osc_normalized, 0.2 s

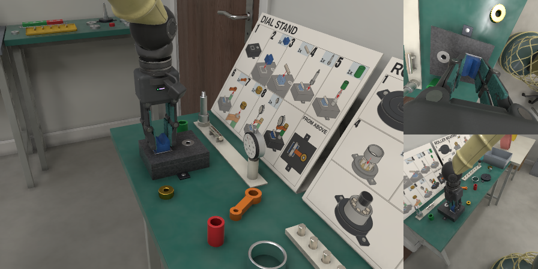R 690 -53 73, 0 1 -100, -100 9 0, 30. Camera 450 -730 460, 39 79 -48, 89 -45 -1

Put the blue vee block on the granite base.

[-0.002, 0.006, 0.000, 0.000, 0.000, 0.000, 0.64]
